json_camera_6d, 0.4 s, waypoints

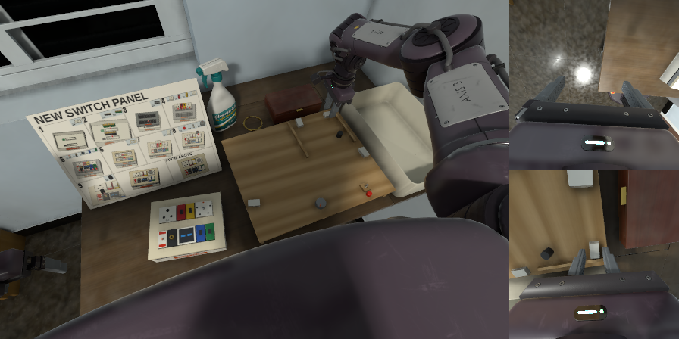R 264 -209 828, 0 50 87, -26 -84 48, 32. L -490 239 520, 0 50 87, 94 -30 17, 110. Base. Head -20 60. Camera 698, 0 -50 -87
{"right": {"position": [0.264, -0.209, 0.828], "rotation": [-0.966, 0.224, -0.130, -0.259, -0.837, 0.482], "gripper": 0.032}, "left": {"position": [-0.490, 0.239, 0.520], "rotation": [-0.341, -0.816, 0.467, 0.940, -0.296, 0.169], "gripper": 0.110}, "base": [0.000, 0.000, 0.000], "head": [-0.348, 1.049]}

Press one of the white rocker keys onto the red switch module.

{"right": {"position": [0.264, -0.203, 0.838], "rotation": [-0.964, 0.230, -0.133, -0.265, -0.836, 0.480], "gripper": 0.032}, "left": {"position": [-0.491, 0.239, 0.521], "rotation": [-0.341, -0.816, 0.466, 0.940, -0.296, 0.170], "gripper": 0.110}, "base": [0.001, 0.000, 0.000], "head": [-0.337, 1.049]}
